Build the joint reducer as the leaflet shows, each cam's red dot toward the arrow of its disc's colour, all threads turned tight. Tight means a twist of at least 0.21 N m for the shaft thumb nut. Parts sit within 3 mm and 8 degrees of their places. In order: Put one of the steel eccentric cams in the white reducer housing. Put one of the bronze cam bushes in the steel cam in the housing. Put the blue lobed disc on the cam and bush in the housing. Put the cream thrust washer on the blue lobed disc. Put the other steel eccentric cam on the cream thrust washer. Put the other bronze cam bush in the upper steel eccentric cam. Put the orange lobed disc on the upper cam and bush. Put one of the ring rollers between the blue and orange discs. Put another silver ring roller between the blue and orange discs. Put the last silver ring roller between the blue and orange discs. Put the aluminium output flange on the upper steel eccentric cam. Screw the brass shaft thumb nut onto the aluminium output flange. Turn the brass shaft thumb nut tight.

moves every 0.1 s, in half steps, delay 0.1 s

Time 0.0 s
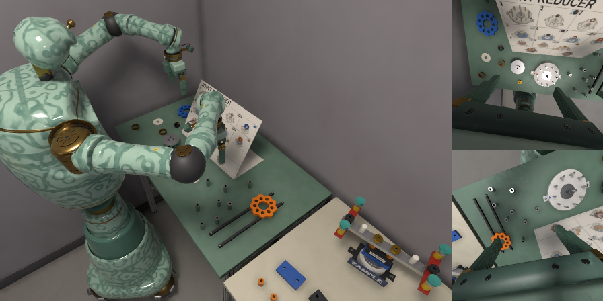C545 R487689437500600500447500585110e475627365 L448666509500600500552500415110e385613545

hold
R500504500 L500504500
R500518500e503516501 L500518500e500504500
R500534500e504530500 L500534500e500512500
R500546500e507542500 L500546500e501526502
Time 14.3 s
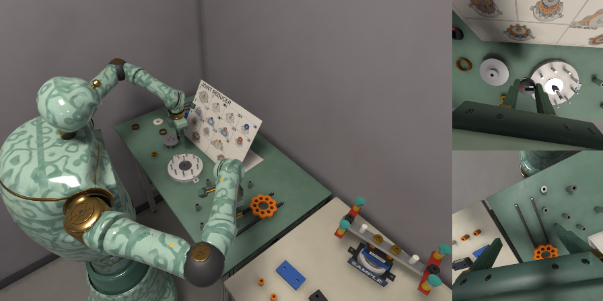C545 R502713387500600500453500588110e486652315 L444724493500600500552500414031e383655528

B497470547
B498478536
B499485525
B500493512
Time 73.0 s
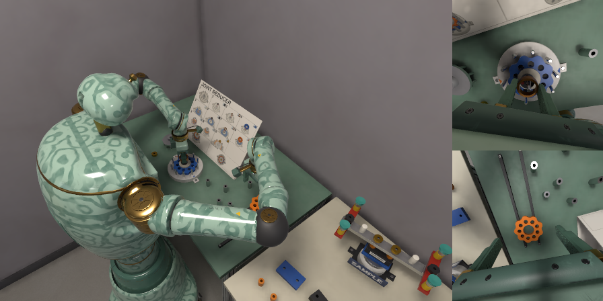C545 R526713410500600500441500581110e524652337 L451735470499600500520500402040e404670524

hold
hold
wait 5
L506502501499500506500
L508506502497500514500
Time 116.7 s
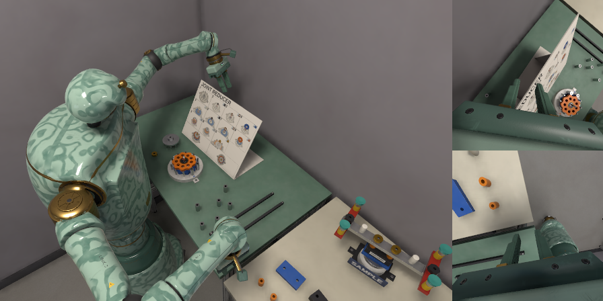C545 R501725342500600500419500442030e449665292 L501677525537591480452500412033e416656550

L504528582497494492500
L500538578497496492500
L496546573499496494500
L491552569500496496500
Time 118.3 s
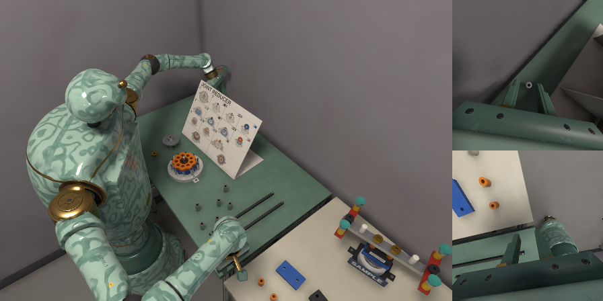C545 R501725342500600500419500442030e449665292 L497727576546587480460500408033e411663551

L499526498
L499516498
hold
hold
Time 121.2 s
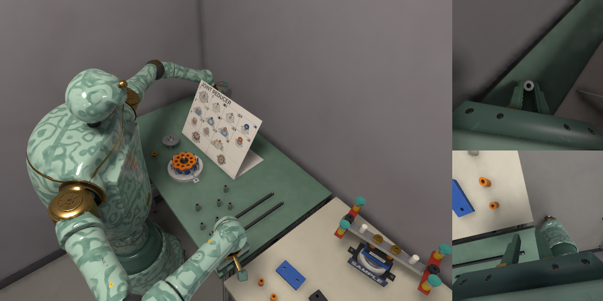C545 R501725342500600500419500442030e449665292 L497747573546587480461500408017e415668550

L499426498
L500394496500502500500
L507380484500504500500
L515382464500508500500
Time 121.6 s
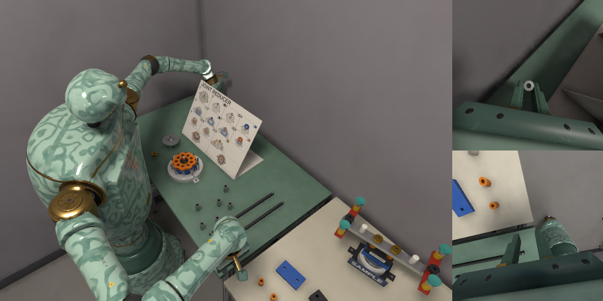C545 R501725342500600500419500442030e449665292 L497729572546587480460500408017e410663551

L521386447498512501500
L524390437498514501500
L527390434500514500500
L529392430500514500500
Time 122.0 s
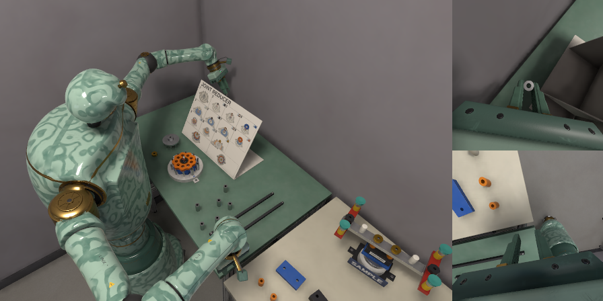C545 R501725342500600500419500442030e449665292 L502704561544587477453500412017e408660551

L526394425498516501500
L521396421498516501500
L514404413497516499500
L504416401499516498500
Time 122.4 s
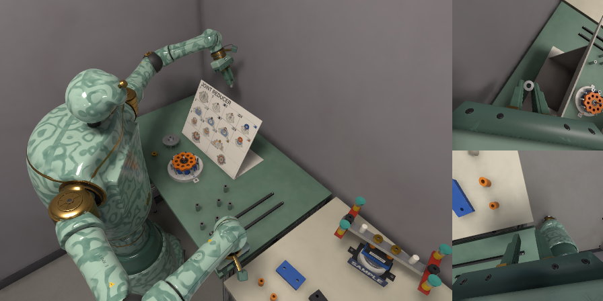C545 R501725342500600500419500442030e449665292 L507682545541587472444500417017e415658550

L487442393500516500500
L467476386498514501500
L450508387498512501500
L442536392498510501500
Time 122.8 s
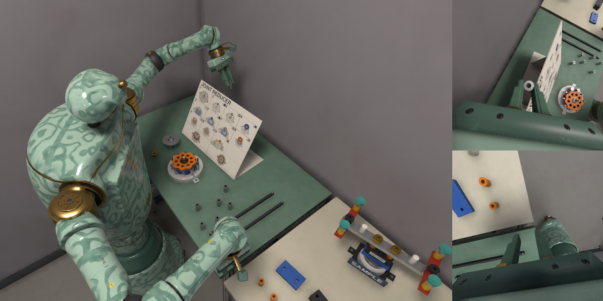C545 R501725342500600500419500442030e449665292 L502673522539587469436501423017e418657550

L443558399
L448570403497506502500
L459578408
L467586410498504501500
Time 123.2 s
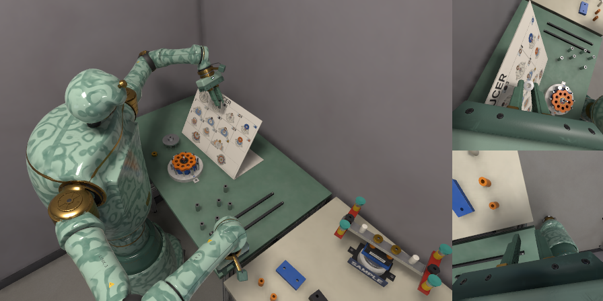C545 R501725342500600500419500442030e449665292 L491685501537587467433500426017e410657551

L475594412
L483596416
L486600417e546518495
L488602420
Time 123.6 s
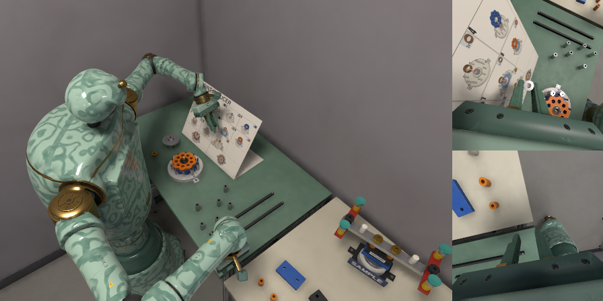C545 R501725342500600500419500442030e449665292 L487706483536587466432500427017e413660551

L490602424
L490606428
L492608442
L493610462
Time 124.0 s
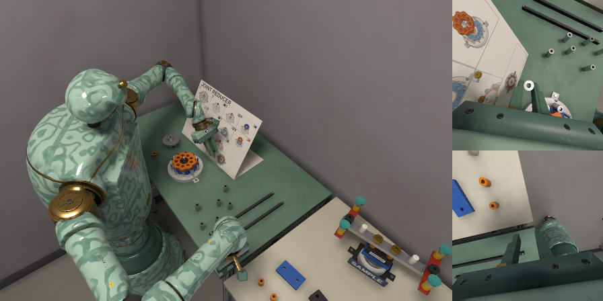C545 R501725342500600500419500442030e449665292 L485728467536587466432500427017e426668547

L496596482
L496570493
L494540499
hold
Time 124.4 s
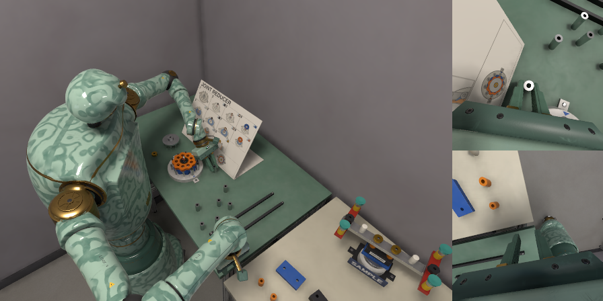C545 R501725342500600500419500442030e449665292 L485746463536587466432500427017e432677543

hold
hold
L500502500500500500516
hold
hold
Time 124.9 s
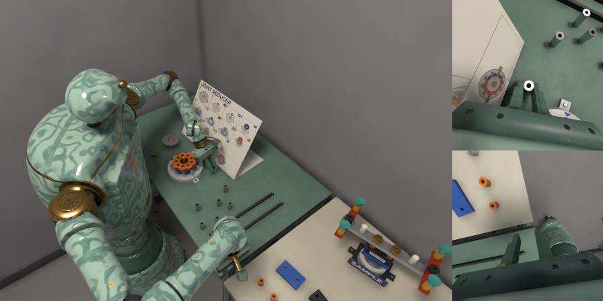C545 R501725342500600500419500442030e449665292 L485747463536587466432500427021e432678543

hold
L498498501
L498486501
L500470500
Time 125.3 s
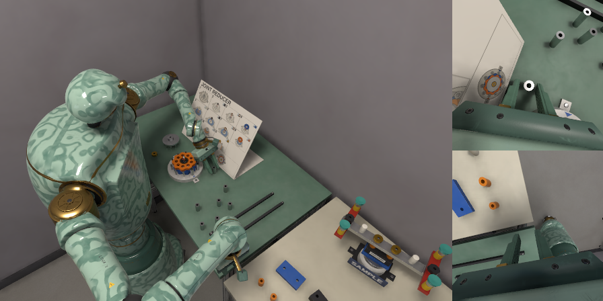C545 R501725342500600500419500442030e449665292 L485747463536587466432500427033e432678543

L502462499501496502500
L503462498506488506500
L506468499511480514500
L506476499517476523500
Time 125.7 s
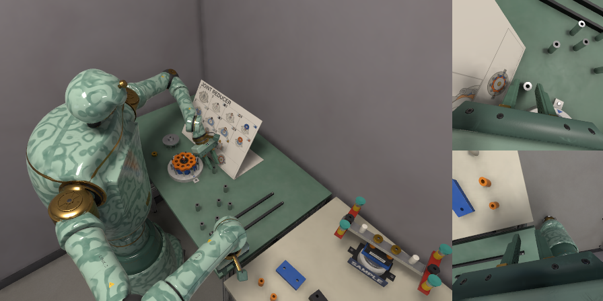C545 R501725342500600500419500442030e449665292 L485739463536589470436500423033e433676543

L506482499520474528500
L505486497520472528500
L503488498518472529500
L502488496515472531500
